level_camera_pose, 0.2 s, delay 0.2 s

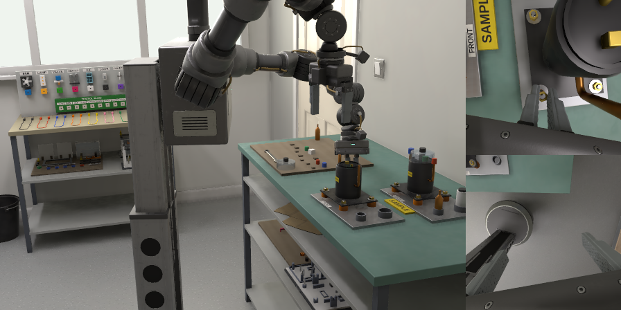R 228 274 1290, 0 100 0, 47 0 -88, 110. L 392 593 1757, -1 94 -34, -100 0 3, 13. Base. Camera 666, -1 28 96, 100 3 0
R557568572500600500547500412110 L598648689499594466400500503013 B500500500

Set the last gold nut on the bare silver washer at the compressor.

R557568573 L598650689499594466400500503009
